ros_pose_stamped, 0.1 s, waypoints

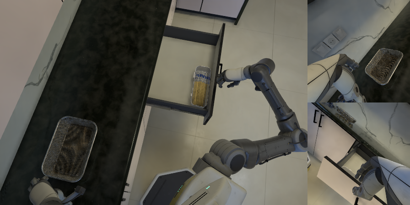R 194 -638 844, 7 1 -100, 91 42 6, 24, tips 15 31 134, 25 71 135, 6 71 135, -11 71 131. L 482 197 1139, 0 0 -100, -100 0 0, 104, tips 9 10 133, 25 -112 135, 6 -113 135, -11 -113 131. Base. Camera 205 29 2004, 20 -30 -93, -83 -56 0
right_pose: {position: {x: 0.1942, y: -0.6377, z: 0.8441}, orientation: {x: 0.539, y: 0.842, z: 0.023, w: 0.024}}
right_gripper: {position: 0.0238}
right_thumb: {thumb_x: 0.0153, thumb_y: 0.0307, thumb_z: 0.1339}
right_index: {index_x: 0.0246, index_y: 0.0707, index_z: 0.1353}
right_middle: {middle_x: 0.0063, middle_y: 0.0706, middle_z: 0.1354}
right_ring: {ring_x: -0.0111, ring_y: 0.0711, ring_z: 0.1312}
left_pose: {position: {x: 0.4822, y: 0.1969, z: 1.1390}, orientation: {x: 0.707, y: -0.707, z: -0.001, w: 0.001}}
left_gripper: {position: 0.1037}
left_thumb: {thumb_x: 0.0088, thumb_y: 0.0099, thumb_z: 0.1331}
left_index: {index_x: 0.0249, index_y: -0.1125, index_z: 0.1348}
left_middle: {middle_x: 0.0065, middle_y: -0.1126, middle_z: 0.1353}
left_ring: {ring_x: -0.0114, ring_y: -0.1133, ring_z: 0.1313}
base: {forward: 0.0000, left: 0.0000, turn_left: 0.000}

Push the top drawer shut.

right_pose: {position: {x: 0.1498, y: -0.6408, z: 0.7850}, orientation: {x: 0.558, y: 0.827, z: 0.058, w: 0.041}}
right_gripper: {position: 0.0235}
right_thumb: {thumb_x: 0.0149, thumb_y: 0.0307, thumb_z: 0.1332}
right_middle: {middle_x: 0.0059, middle_y: 0.0701, middle_z: 0.1353}
right_ring: {ring_x: -0.0110, ring_y: 0.0705, ring_z: 0.1312}
left_pose: {position: {x: 0.4821, y: 0.1972, z: 1.1392}, orientation: {x: 0.707, y: -0.707, z: -0.001, w: 0.001}}
base: {forward: 0.0004, left: 0.0005, turn_left: 0.000}
